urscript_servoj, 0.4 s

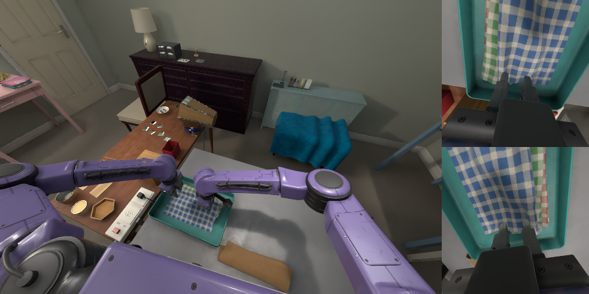R joints 79 -3 76 90 -74 -91 40, 348 123 79, 0 0 -100, 99 -12 0, 26. L joints 90 76 63 128 -85 -81 -19, 368 287 79, 1 0 -100, -99 12 -1, 26. Torso joints 775. Base. Camera 126 19 729, 64 15 -75, 23 -97 0
servoj([1.3791, -0.0480, 1.3268, 1.5771, -1.2963, -1.5964, 0.7003]) # right
rq_move(185) # right
servoj([1.5707, 1.3311, 1.0970, 2.2267, -1.4783, -1.4176, -0.3334]) # left
rq_move(186) # left
set_torso([0.775])
set_base([0.000, 0.000, 0.0000])

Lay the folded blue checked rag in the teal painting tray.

servoj([1.3749, -0.0606, 1.2791, 1.7021, -1.3423, -1.5762, 0.8408]) # right
servoj([1.5341, 1.4884, 1.0489, 2.3539, -1.5942, -1.4047, -0.3438]) # left
